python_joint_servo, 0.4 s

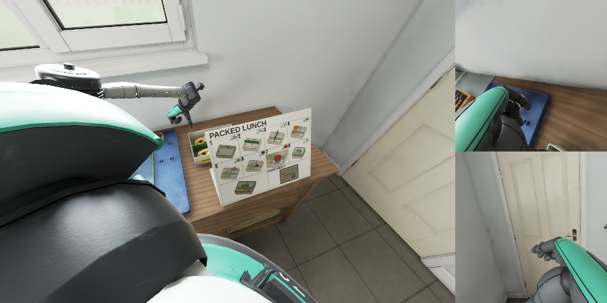R joints -11 124 37 137 53 -59 143, 472 -162 1376, 67 44 -60, 70 -65 30, 96, tips 15 -12 123, 21 106 124, 4 106 125, -13 107 122, -28 104 102. L joints 75 79 -97 83 -126 83 -57, 386 619 976, 4 2 -100, 32 -95 0, 47, tips 15 -4 125, 15 -89 125, 6 -44 74, -10 -40 66, -22 -39 59. Torso joints 397. Base. Head 40 48. Camera 66 51 1454, 50 43 -75, 64 -77 -1
right.servo_j([-0.195, 2.168, 0.646, 2.391, 0.918, -1.033, 2.499])
right.gripper.move(0.096)
right.move_thumb(0.015, -0.012, 0.123)
right.move_index(0.021, 0.106, 0.124)
right.move_middle(0.004, 0.106, 0.125)
right.move_ring(-0.013, 0.107, 0.122)
right.move_little(-0.028, 0.104, 0.102)
left.servo_j([1.302, 1.384, -1.686, 1.448, -2.191, 1.447, -1.000])
left.gripper.move(0.047)
left.move_thumb(0.015, -0.004, 0.125)
left.move_index(0.015, -0.089, 0.125)
left.move_middle(0.006, -0.044, 0.074)
left.move_ring(-0.010, -0.040, 0.066)
left.move_little(-0.022, -0.039, 0.059)
torso.move(0.397)
base.move(0.000, 0.000, 0.000)
head.move(0.699, 0.838)

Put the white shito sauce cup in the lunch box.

right.servo_j([-0.195, 2.169, 0.646, 2.390, 0.918, -1.033, 2.500])
left.servo_j([1.243, 1.563, -1.697, 1.412, -2.176, 1.252, -1.202])
left.move_thumb(0.015, -0.005, 0.125)
left.move_little(-0.021, -0.039, 0.060)
